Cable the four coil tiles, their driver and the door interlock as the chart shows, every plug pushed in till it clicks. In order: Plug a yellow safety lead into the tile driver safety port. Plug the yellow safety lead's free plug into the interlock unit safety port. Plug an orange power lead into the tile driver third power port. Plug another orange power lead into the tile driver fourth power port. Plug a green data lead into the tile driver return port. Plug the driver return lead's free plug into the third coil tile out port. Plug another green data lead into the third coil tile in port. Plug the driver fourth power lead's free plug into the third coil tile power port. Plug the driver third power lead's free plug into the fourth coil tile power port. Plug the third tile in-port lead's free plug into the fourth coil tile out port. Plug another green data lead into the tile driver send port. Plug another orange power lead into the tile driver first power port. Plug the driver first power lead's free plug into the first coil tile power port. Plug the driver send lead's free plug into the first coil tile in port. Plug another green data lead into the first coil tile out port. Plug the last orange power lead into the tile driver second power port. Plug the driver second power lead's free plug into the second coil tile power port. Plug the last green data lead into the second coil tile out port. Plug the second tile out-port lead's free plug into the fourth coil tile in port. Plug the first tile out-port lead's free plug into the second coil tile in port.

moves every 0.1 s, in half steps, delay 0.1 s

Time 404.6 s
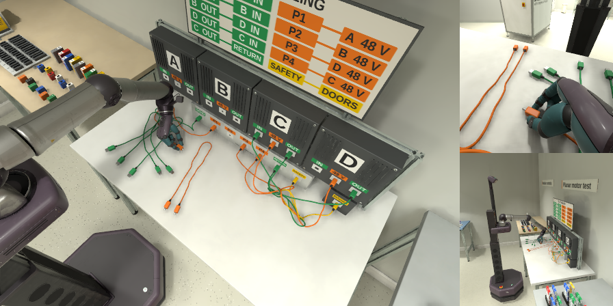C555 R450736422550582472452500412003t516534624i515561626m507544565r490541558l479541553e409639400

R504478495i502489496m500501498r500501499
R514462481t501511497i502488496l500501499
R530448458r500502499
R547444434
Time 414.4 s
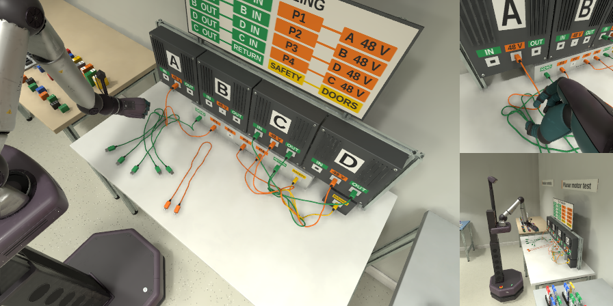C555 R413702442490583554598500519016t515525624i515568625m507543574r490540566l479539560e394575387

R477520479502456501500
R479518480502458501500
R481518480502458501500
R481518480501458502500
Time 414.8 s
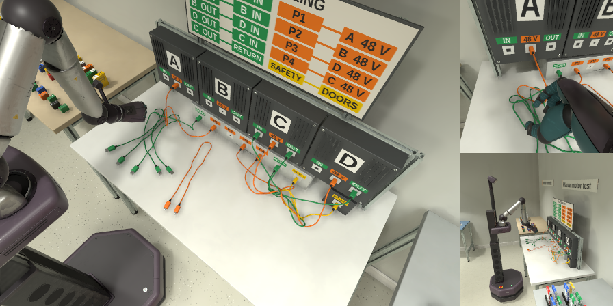C555 R409705439477583551591500541016t515525624i515568625m507543574r490540566l479539560e403578384

R482516481499458502500
R482516481500458500500
R482516483500458500500
R484516483502458501500
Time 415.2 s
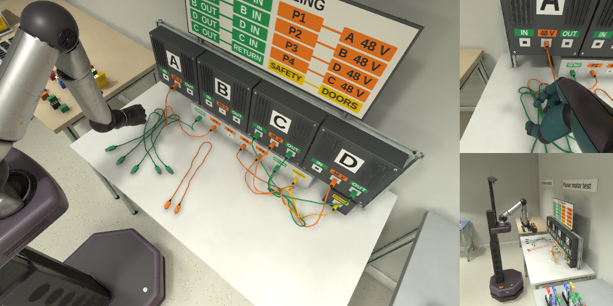C555 R406708436466583544580500561016t515525624i515568625m507543574r490540566l479539560e411581381

R483514485502458501500
R485514486501458502500
R485514486501458502500
R485514486499458502500
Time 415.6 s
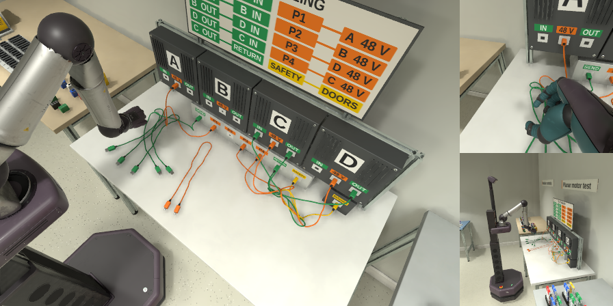C555 R403710434456583535564500577016t515525624i515568625m507543574r490540566l479539560e419584376

R483514485500458500500e541522472
R483514485500458500500e536520475
R483514487502458501500
R483514487502458501500
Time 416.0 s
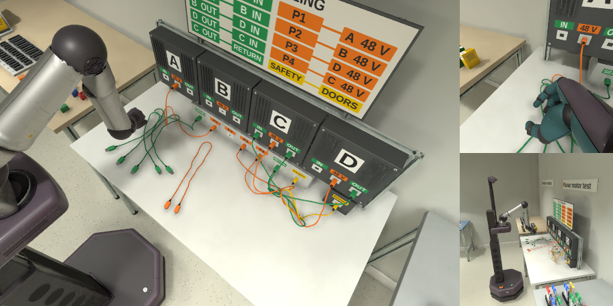C555 R400713432449583525544501590016t515525624i515568625m507543574r490540566l479539560e426587372

R485514488500458500500
R485514488500458500500
R485514488500458500500
R485512488500458500500
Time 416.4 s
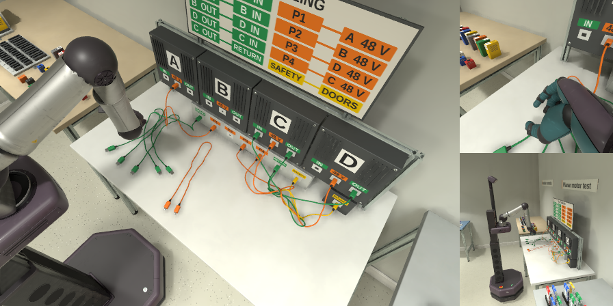C555 R398715430445583513523500597016t515525624i515568625m507543574r490540566l479539560e430591369

R485512488500458500500
R485512488500458500500
R485514488499458502500
R482514489499458502500
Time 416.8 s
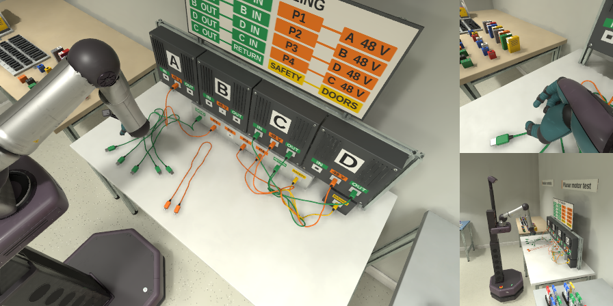C555 R395717428443582500500500600016t515525624i515568625m507543574r490540566l479539560e429593373

R482512489499458502500
R482512489500458500500
R481512486500456500500
R479516486500454500500
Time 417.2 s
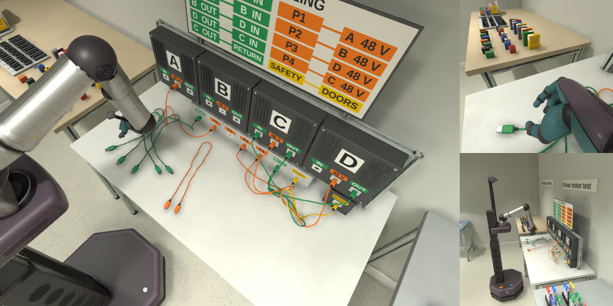C555 R393719426445582487477500597016t515525624i515568625m507543574r490540566l479539560e425596379

R477520485500454500500e476528541
R475524485500458500500e482532536
R477528485500466500500
R477528485
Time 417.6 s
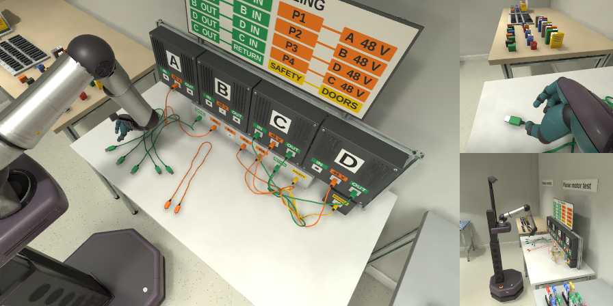C555 R389723423449582474455500589016t515525624i515568625m507543574r490540566l479539560e421600385

R480524488500488500500
R488516491
R493508494
hold
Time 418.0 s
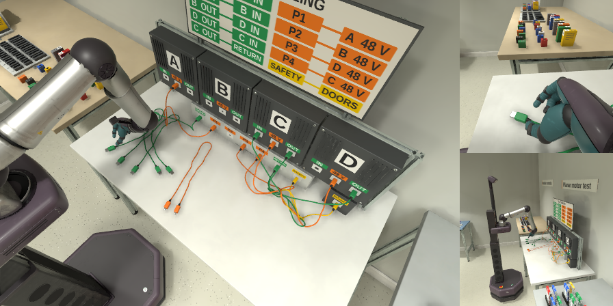C555 R387726422450582472451500587016t515525624i515568625m507543574r490540566l479539560e421603387

R499500498
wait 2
R488518492
R475538487499502502500
R465552482
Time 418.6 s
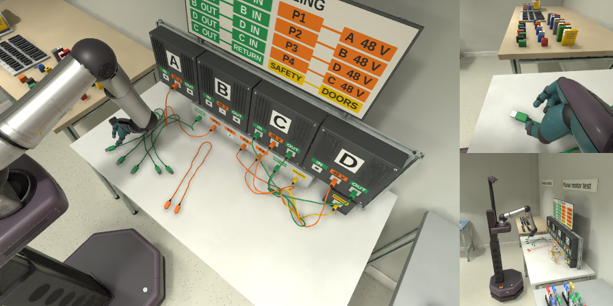C555 R386728421450582472451500587016t515525624i515568625m507543574r490540566l479539560e421605387

R467552483
R477536485
hold
hold
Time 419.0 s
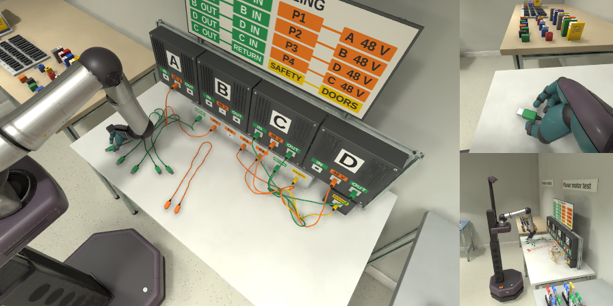C555 R381735419449581472451500587016t515525624i515568625m507543574r490540566l479539560e422610388

hold
Rt500500501
hold
Rt500503501i500497501
Rt500505500
Rt499506500i500496500
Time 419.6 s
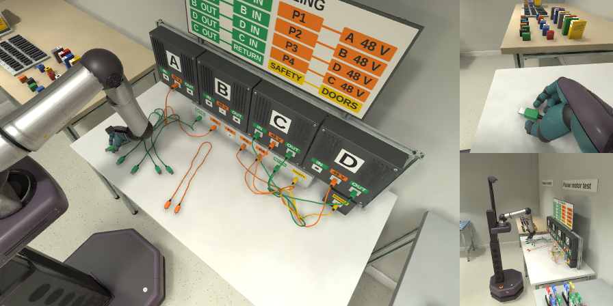C555 R381736419450582472451500587014t516526625i515567626m507543574r490540566l479539560e422610388

Rt499506500i500493500
Rt499505500
Rt499505500i500494500
Ri501495499
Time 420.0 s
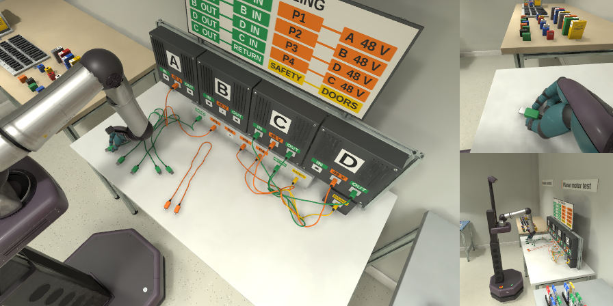C555 R381735419449582472451500587006t516532625i515562626m507543574r490540566l479539560e422610388

Rt499508497i501491497l500500499
Rt500515494i502484494m500500497r500500497l501500498
Rt501521492i504479492l501500497
Ri504481492m500500497r500500497
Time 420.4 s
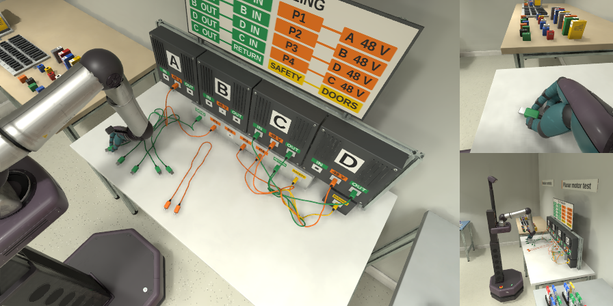C555 R381736419449582472451500587004t516533624i516559625m507543572r490540564l479539558e422611388

Rm500500497r500500497l501500497
Rt501518494i501482493m500500497r500500497
Rt501516494i500485494m500500497r500500497l501501498
Rt501514495i499487495m500500497r500500497l500500498
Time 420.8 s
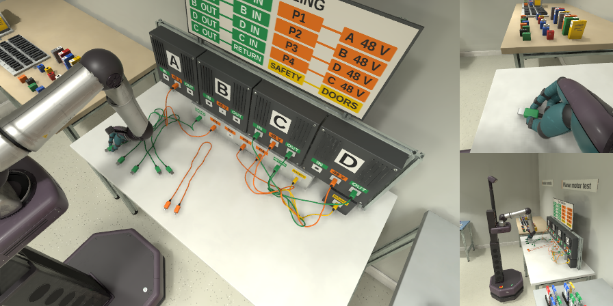C555 R381736419449582472451500587003t516533624i519559626m507543569r490540561l480539555e422611388

Rt501510497i499491497m500500497l500500498
Rm500500497r500501498l500500498
Rm500500497
R501496498m500501498r500501499l500501499
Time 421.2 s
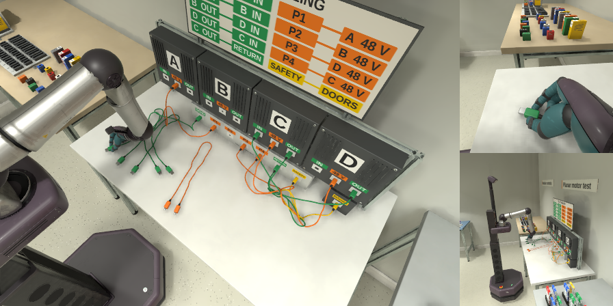C555 R381736419449582472451500587004t516533624i516560625m507543565r491540558l479539552e422611388

R501480498i501491497r499501499e505484491
R500460500500502500500
R503440503500508500500
R507432506500516500500m500501499r500501499l500501499
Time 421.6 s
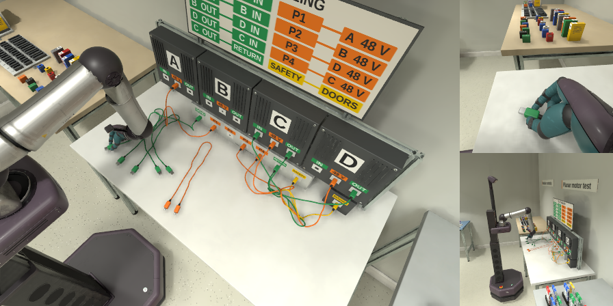C555 R381731419449582472452500588004t516533624i516560625m507544563r490541557l479540552e423606387

R515434512500528500500
R520444518500538500500
R525458521500546500500
R527468524502550501500
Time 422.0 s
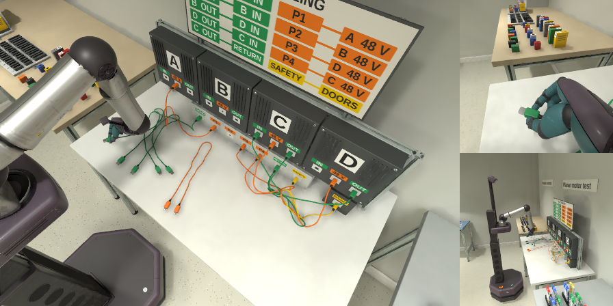C555 R384722422445582482469500595005t516533624i516560625m507545563r490542556l478541551e424597381

R527476524502552501500e538486444
R527478524502552501500e541492441
R527480524500552500500
R527480524500550500500
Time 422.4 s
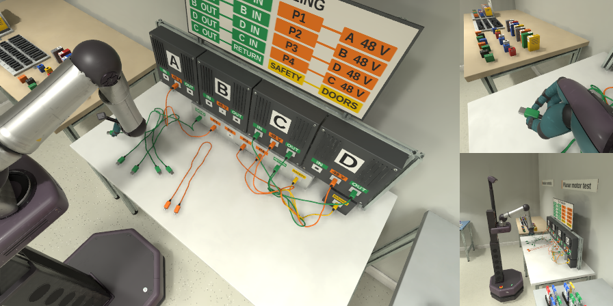C555 R388718427442582499497499600005t516533624i516560625m507545563r490542556l478541551e430595372

R525480523500550500500
R523480523500550500500
R523480523500550500500
R523480523500550500500
